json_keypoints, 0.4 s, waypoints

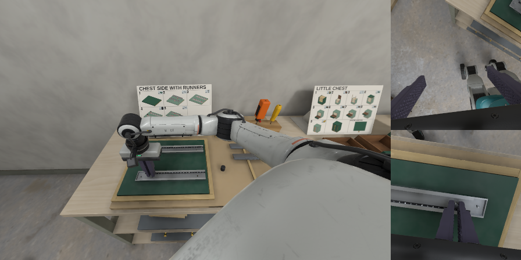R 485 -90 856, 0 0 -100, 61 79 0, 8. L 330 240 1146, 0 0 -100, 0 -100 0, 128. Base. Head -39 41. Camera 136 -53 1360, 59 -47 -66, -63 -78 0
{"right": {"points": [485.3, -90.3, 976.2, 476.7, -101.5, 856.2, 493.8, -79.3, 856.1]}, "left": {"points": [329.6, 239.8, 1266.0, 329.8, 165.7, 1146.1, 329.5, 313.7, 1145.9]}, "base": [0.0, 0.0, 0.000], "head": [-0.676, 0.720]}

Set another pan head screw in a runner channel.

{"right": {"points": [485.1, -90.2, 965.8, 479.2, -98.2, 845.8, 491.4, -82.4, 845.9]}, "left": {"points": [329.8, 239.7, 1265.9, 330.0, 165.6, 1145.9, 329.8, 313.6, 1145.8]}, "base": [-0.3, 0.0, 0.000]}
